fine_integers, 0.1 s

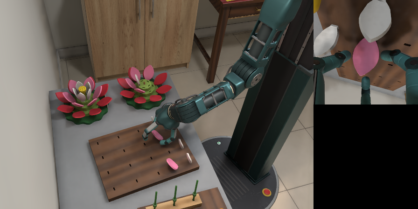R 472 -101 68, 39 -20 -90, 49 87 2, 64, tips 0 -40 153, 35 20 152, -35 20 152. Base. Camera 913 504 1057, -40 -55 -74, -83 56 3
47247,-10090,6767,6931,26086,-1316,6372,0,-4014,15264,3493,2017,15247,-3465,2000,15230,0,0,0

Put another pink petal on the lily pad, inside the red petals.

47244,-10092,6790,6933,26086,-1316,5612,0,-3514,15264,3093,1717,15247,-3065,1800,15230,2,1,-5
